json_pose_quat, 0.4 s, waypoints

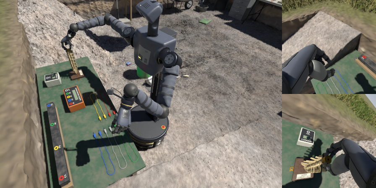R 455 -682 1057, 0 0 -100, 78 -62 0, 18, tips 16 31 124, 25 63 125, 6 64 125, -10 42 57, -21 40 52. L 608 331 1127, 44 -26 -86, -46 -89 3, 8, tips 15 -30 124, 16 -63 125, 6 -44 74, -10 -40 66, -21 -39 60. Base. Camera 784 726 1831, -46 -51 -72, -77 64 4
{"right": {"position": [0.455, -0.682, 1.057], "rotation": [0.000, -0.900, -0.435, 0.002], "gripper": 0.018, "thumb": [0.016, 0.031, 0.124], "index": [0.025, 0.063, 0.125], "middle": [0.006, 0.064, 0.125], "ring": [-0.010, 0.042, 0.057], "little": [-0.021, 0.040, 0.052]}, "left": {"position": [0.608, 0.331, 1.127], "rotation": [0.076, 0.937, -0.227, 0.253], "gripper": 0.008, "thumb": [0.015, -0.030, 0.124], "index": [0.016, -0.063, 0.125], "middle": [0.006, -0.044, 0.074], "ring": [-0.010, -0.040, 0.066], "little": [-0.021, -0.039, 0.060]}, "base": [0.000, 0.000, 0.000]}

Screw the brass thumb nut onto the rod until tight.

{"right": {"position": [0.455, -0.683, 1.057], "rotation": [0.000, -0.999, -0.035, 0.001], "gripper": 0.003, "thumb": [0.019, 0.061, 0.111], "index": [0.022, 0.046, 0.119], "middle": [0.005, 0.048, 0.118], "ring": [-0.011, 0.043, 0.056], "little": [-0.021, 0.041, 0.051]}, "left": {"position": [0.607, 0.331, 1.128], "thumb": [0.015, -0.031, 0.124], "index": [0.015, -0.063, 0.125], "ring": [-0.010, -0.041, 0.066], "little": [-0.021, -0.039, 0.059]}}
